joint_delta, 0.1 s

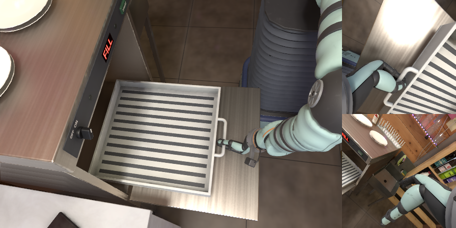R joints 152 43 -71 102 -122 125 -130, 403 43 1128, 0 0 -100, 100 0 0, 81, tips 13 -10 103, 18 89 104, 3 90 105. L joints 36 100 -102 115 -65 -37 -13, 314 461 594, 93 -22 -30, 31 0 95, 0, tips 15 -35 103, 19 -48 107, 7 -42 104. Torso joints 110. Camera 331 734 1340, 18 -42 -89, -98 -16 -12

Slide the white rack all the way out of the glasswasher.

R500501501502500501501500 L486519495515483485514513t498512501i500491498m499491501
